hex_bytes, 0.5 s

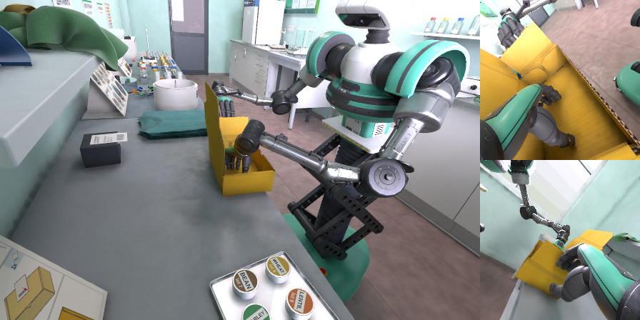R -19 354 898, 16 78 -60, 20 -62 -76, 37, tips 15 20 124, 21 72 125, 4 73 125, -12 74 122, -28 77 109. L 29 447 679, -3 100 0, 27 1 -96, 81, tips 15 1 124, 21 -93 125, 4 -96 125, -12 -94 122, -28 -93 108. Base. Camera 1244, 3 50 87, 100 -7 0

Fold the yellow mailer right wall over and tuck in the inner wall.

8039E29E279F7F57F19757FB7B280A80083D80680081E8058008008008008008008008008008008008005007FB7F17FD8008008007FE8217FD800800800800800800800800800
